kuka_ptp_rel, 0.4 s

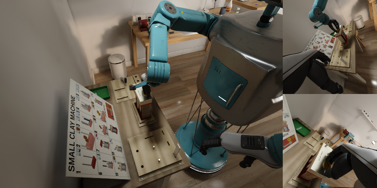R joints 117 -1 -116 74 109 -108 167, 489 -84 198, 0 0 -100, -20 -98 0, 24, tips 15 26 125, 24 65 125, 7 64 126. L joints 83 85 -60 129 99 -65 -1, 400 281 253, 1 0 -100, -69 72 0, 84, tips 15 3 124, 21 -96 125, 4 -96 125. Torso joints 285. Base. Camera 658 340 667, -22 -65 -72, -94 35 -3

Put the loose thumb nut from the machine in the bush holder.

R: PTP_REL {A1 6.38, A2 7.05, A3 -0.76, A4 23.22, A5 -17.15, A6 13.02, A7 -23.55}
R: GRIP(4.9)
R: SET_thumb({thumb_x 0.2, thumb_y 17.0, thumb_z -5.2})
R: SET_index({index_x -0.4, index_y -9.7, index_z -2.2})
R: SET_middle({middle_x -1.0, middle_y -3.3, middle_z -3.2})
L: PTP_REL {A1 0.19, A2 -0.02, A3 0.20, A4 0.09, A5 0.12, A6 -0.24, A7 0.17}
L: GRIP(84.7)
SET_torso({t1 -1.2})
